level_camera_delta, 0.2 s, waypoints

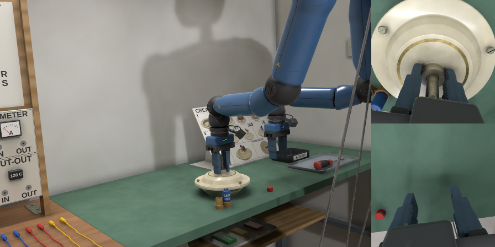R 330 342 1474, 0 100 0, 78 0 63, 48. L 105 356 1357, 0 100 0, 78 0 63, 32. Base. Camera 438, -1 14 99, 100 6 0

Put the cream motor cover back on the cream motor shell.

R500500500 L500500500500500500516
